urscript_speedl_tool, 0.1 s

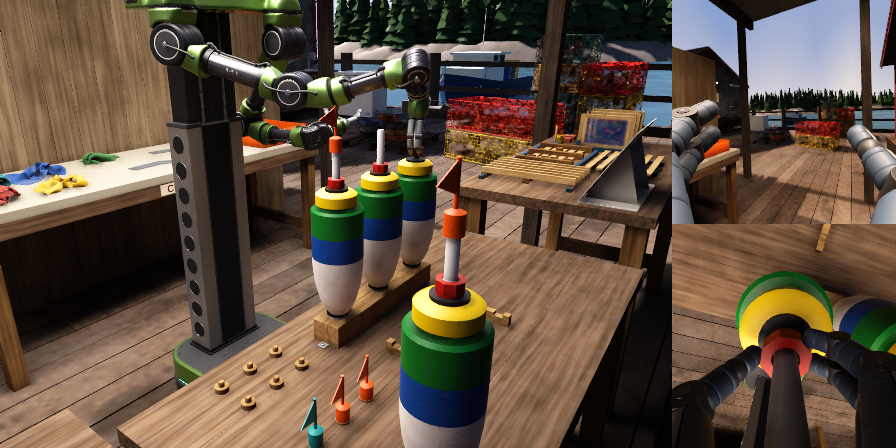R 229 294 1461, 0 100 0, -30 0 -95, 34, tips 0 -26 146, 12 24 147, -12 25 147. L 26 256 2036, 22 -38 90, 97 12 -19, 108, tips 0 63 145, 12 -62 147, -12 -62 146. Base. Camera 726, 0 34 94, 100 1 0

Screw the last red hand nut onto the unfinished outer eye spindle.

speedl(in_tool([0.008, -0.004, -0.002, -0.03, 0.00, 2.20]), a=5) # right
rq_move(221) # right
set_thumb([0.000, 0.060, -0.019]) # right
set_index([0.000, -0.036, -0.010]) # right
set_middle([0.000, -0.049, -0.008]) # right
speedl(in_tool([0.002, -0.003, -0.002, 0.00, 0.00, 0.00]), a=5) # left
rq_move(36) # left
set_thumb([0.000, 0.000, 0.000]) # left
set_index([0.000, 0.000, 0.000]) # left
set_middle([0.000, 0.000, 0.000]) # left
set_base([0.000, 0.000, 0.00])
